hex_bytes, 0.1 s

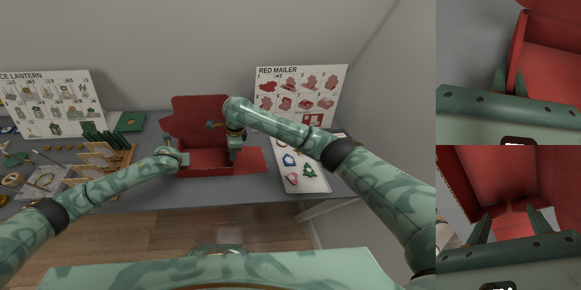R 55 489 340, -1 100 1, -5 -1 100, 65. L -167 546 333, -7 84 54, 100 4 6, 10. Base. Head -3 53. Camera 571, 0 80 60, 100 0 0

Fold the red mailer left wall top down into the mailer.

800800800800800800660800800800800800800CC2800800800800800
